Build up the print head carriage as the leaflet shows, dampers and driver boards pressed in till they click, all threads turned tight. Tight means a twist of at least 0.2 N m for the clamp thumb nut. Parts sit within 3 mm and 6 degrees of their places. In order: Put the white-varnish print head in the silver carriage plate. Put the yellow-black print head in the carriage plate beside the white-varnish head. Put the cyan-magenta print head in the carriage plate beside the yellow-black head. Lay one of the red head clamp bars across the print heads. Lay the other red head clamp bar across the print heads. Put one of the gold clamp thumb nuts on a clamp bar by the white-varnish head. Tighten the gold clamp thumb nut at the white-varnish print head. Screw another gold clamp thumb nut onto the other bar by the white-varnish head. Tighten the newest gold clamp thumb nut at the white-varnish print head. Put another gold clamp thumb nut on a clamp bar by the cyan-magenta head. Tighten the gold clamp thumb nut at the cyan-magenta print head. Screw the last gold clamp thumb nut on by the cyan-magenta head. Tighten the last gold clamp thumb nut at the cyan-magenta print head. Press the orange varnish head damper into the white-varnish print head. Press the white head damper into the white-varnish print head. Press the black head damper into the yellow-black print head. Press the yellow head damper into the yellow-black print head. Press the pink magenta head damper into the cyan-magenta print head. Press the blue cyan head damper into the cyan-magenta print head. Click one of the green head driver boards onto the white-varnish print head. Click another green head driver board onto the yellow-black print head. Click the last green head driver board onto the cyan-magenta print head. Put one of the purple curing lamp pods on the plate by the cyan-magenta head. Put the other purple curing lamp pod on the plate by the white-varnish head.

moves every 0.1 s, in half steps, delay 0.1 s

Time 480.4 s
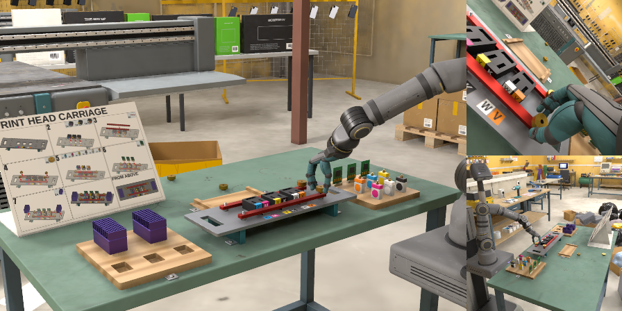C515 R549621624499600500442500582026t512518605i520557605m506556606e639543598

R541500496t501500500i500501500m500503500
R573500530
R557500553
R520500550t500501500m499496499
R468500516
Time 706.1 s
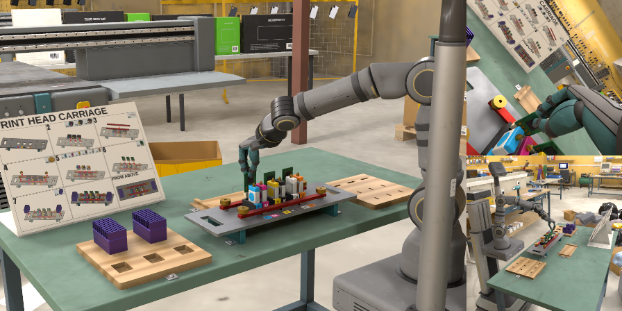C515 R505606609497598517441484579000t514533604i520543605m507543605e595542555

R502510501
R502512501
Ri498495498
hold
hold
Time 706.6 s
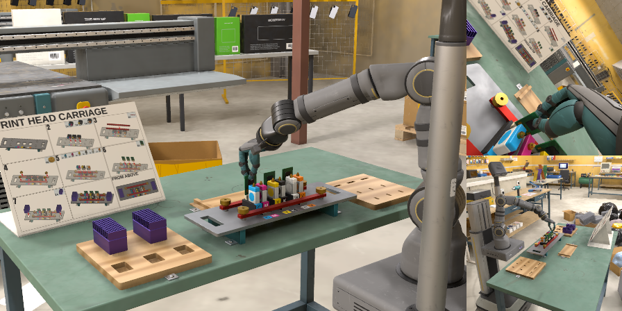C515 R505608609497598518440484578000t514533604i520543605m507543605e595542555

hold
Rt501518492i498493497m497490494
R500504503t503528485i496487494m496485490
R500508503t504533480i496485492m496482488
R500514503i495485492
R502516501i493486493m497482488
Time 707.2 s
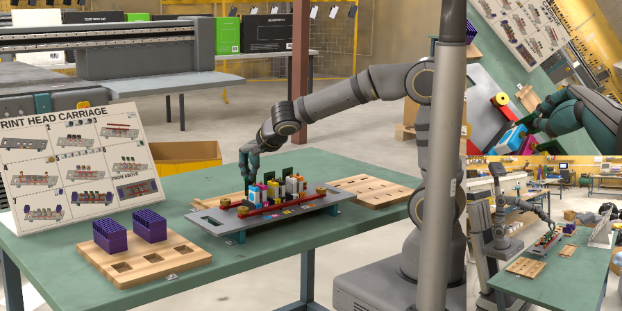C515 R505608609497598518440483578000t514534603i522542605m506542605e594542556

R502522501i495485492
R502524501t505532480
R500524503
hold
R498502503500500500500
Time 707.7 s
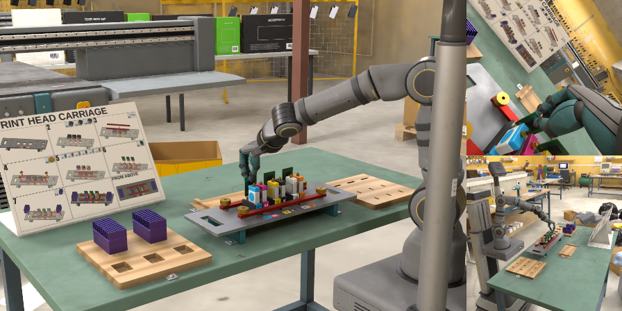C515 R505609609496598519440482578000t513534603i521543605m506542605e594542556

R499502504498500499500
hold
hold
hold
hold
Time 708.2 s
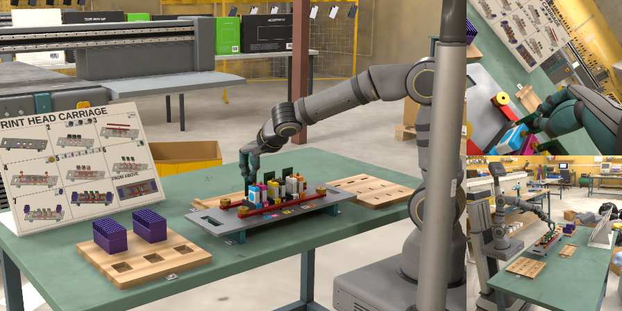C515 R505609609496598519440483578000t514534603i521542605m506542605e594542555

R500500503498500499500t504529484i495486493m498484490
Rt501515494i497493497m499493496
Rt500499500i501500500m501500500
Rt500499500i501501500m500501500
R500490503t500499500i501502500m500502500
R504478501t500499500i500502500m500502500
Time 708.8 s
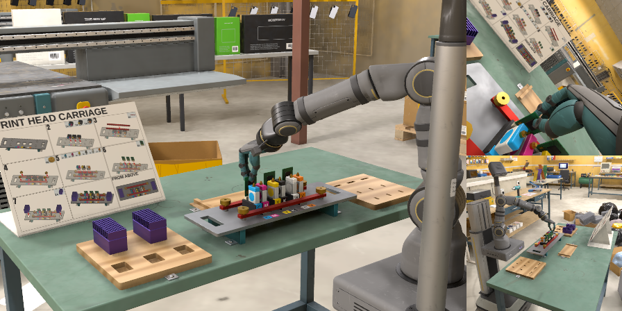C515 R505609609497598518440483578000t514532604i521544605m506543605e594542555

R522474487500498500500t500497500i500504500m500504500
R546476472498494499500t500490500i500510500m500511500
R571482453498490499500t499485500i500515500m500516500
R583486443498486499500t499482500i500518500m500519500
R577486438498484499500t500481500i499519500m500519500
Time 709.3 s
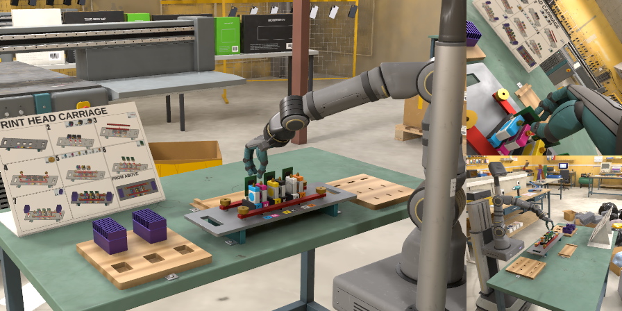C515 R510605605497598518438484577018t513523604i521554605m506554605e601542552

R553486443498482496500t500483500i499517500m500517500
R495486471498480496500t500490500
R435488503498480496500t500495500
R401490528498482496500
R393494539497484498500
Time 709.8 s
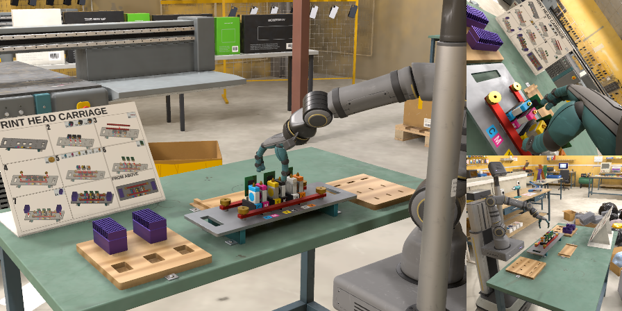C515 R516602596496598517429485569061t513503604i520576605m506576605e611542547

R411494535498488499500
R431496528
R458496519
R479498512
hold
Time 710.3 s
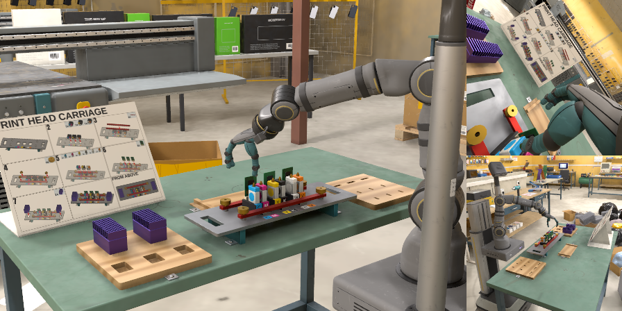C515 R500601602497599515424487563062t513502604i520576605m506577605e596542555

R498500503500498500500
hold
hold
hold
B501501500
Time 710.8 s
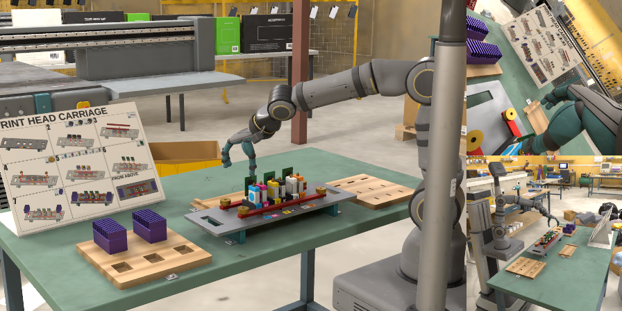C515 R499601603496599516423487562062t513502604i520576605m506577605e595542555

B505507500
B513519500
B521532501
R494504501500500500500 B528541501
B531546501
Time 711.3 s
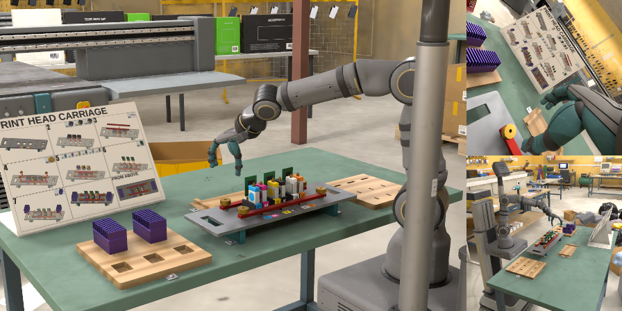C515 R487601602496599515423487562062t513502604i520576605m506577605e586542555

B531545501
B527540501
R503498502 B521531500
B512519500
hold
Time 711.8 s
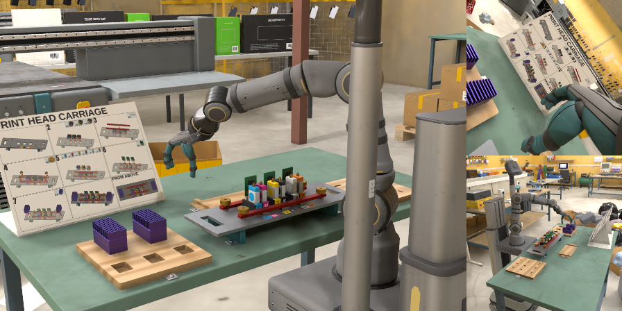C515 R462601602496599516423487562062t513502604i520576605m506577605e560542555

hold
hold
hold
hold
hold
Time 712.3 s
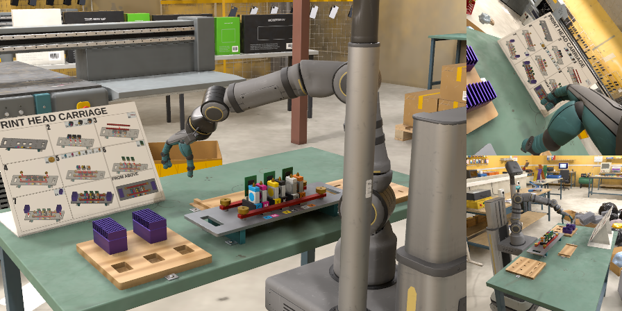C515 R462601602496599516423487562062t513502604i520576605m506577605e558542555

R510502487500494500500
R519506472498488499500
R531512449497476498500
R537516431497466498500
R534520418496458495500
R525520414496454495500
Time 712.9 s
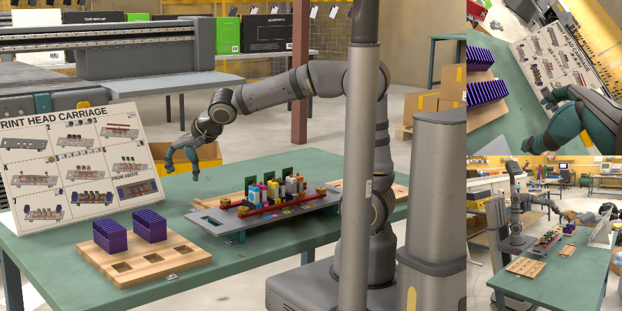C515 R465602595495599514417488554062t513502604i520576605m506577605e564542552

R510522417495452494500
R492522421495452494500
R473522429495452494500
R457520440494452495500
R442516454494450495500
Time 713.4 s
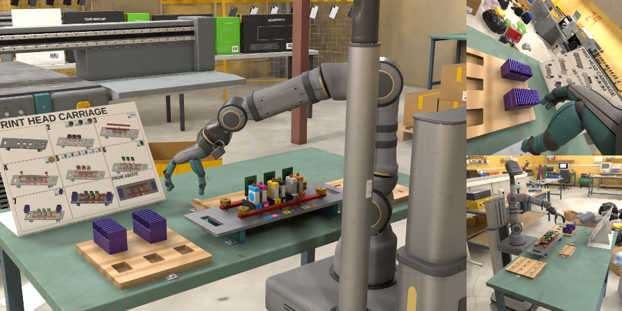C515 R467607579495599511403493525062t513502604i520576605m506577605e568542551

R434514465495450496500
R427512475495450496500
R423510482495450496500
R420508487495450496500
R416508489495450496500
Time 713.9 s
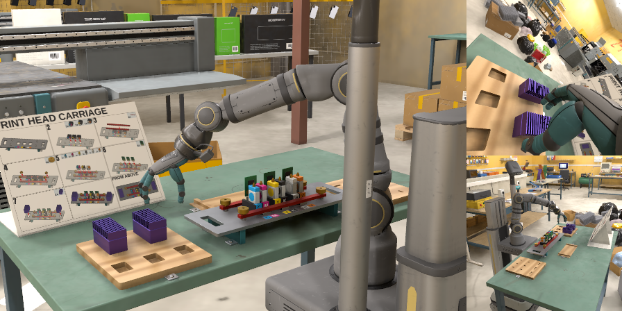C515 R456610571496600506400497496062t513502604i520576605m506577605e555543555

R413510489495450496500
R410514490495452496500
R408520488495452496500
R406526489495454496500
R420534490496460499500
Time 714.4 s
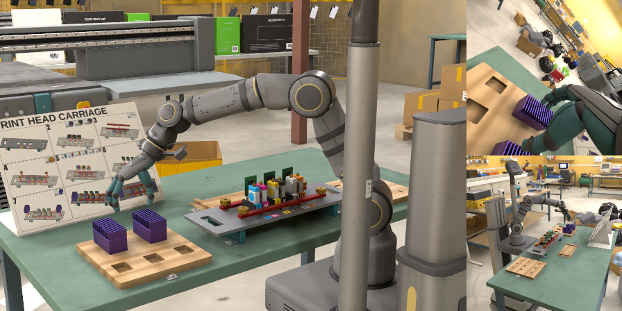C515 R437612568499600502408500460062t513502604i520576605m506577605e534550560

R439540494496468499500
R465534496
R483526500
hold
hold
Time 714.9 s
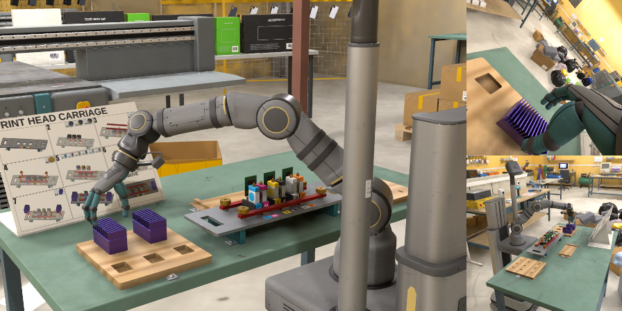C515 R425618566501600500418500442062t513502604i520576605m506577605e520562565

hold
hold
R502512501502500501500t500504500i500496500m499497500
R503526502t500507500i500494500m499495500
R503536502i500494500
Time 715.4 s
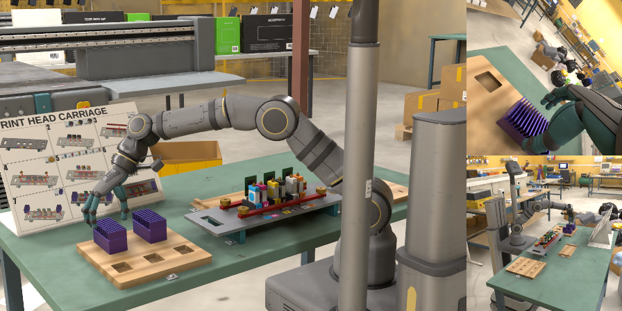C515 R425620566500600500419500442061t513502604i520576605m506576605e520562565

R503536502t500506500i500494500m500495500
R503524502t500505500i500494500m500495500
Rt500505500i500495500m500495500
Rt500504500i500495500m500495500
Rt500504500i499500500m500495500
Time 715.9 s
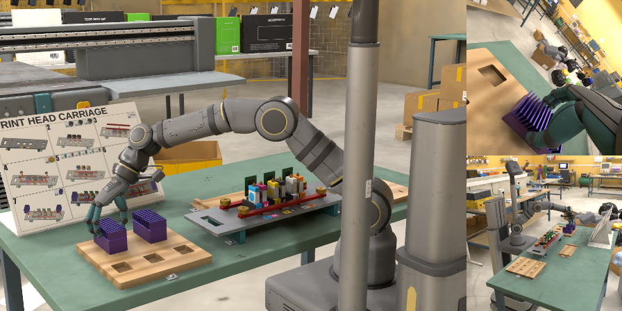C515 R425626567500600500419500442043t513512604i520566605m505568605e519563566

R502500501t500499500m500495500
Rt500506500i499497500m500497499
Rt501518497i499489499m500492498
Rt502531492i499484498m500487496
R502500501t503532490i499484497m500485495
R502498501t503533489i499482496m500483495
R502488501
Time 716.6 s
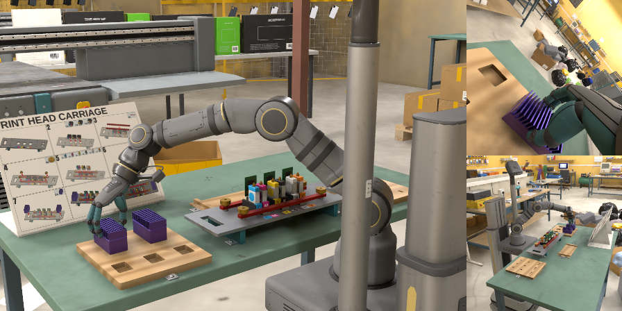C515 R425626567500600500418500442038t513514604i520565606m505565605e519563566

R502472501
R504446501
R512422501
R532400501
R556392502
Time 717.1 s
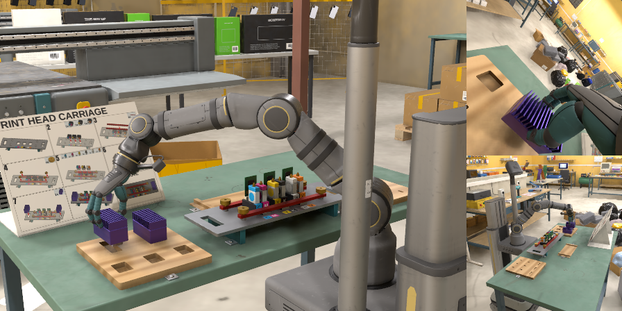C515 R426620567500600500419500442038t513515604i521565606m506565605e521562565

R588404504
R615426504
R635456504
R646478505
R652494505
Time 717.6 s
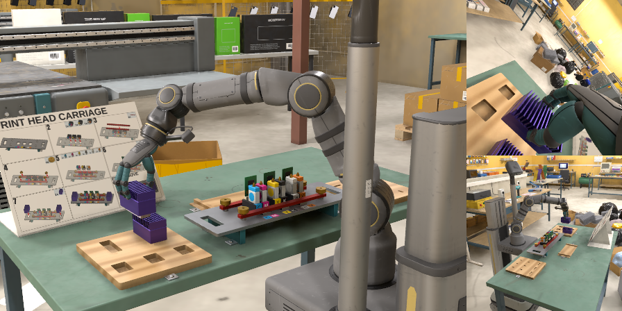C515 R445603567499600500418499442038t513515604i521565606m506565605e537549562

R654502506
R653506510
R650508518
R638512537
R618514556t504532489
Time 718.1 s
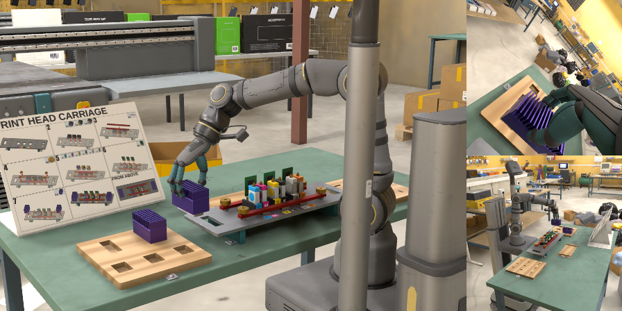C515 R474604569499600500418499442038t513515604i521565606m506565605e561542554

R569520577
R520526586
R491538576
R484544558
R489540534
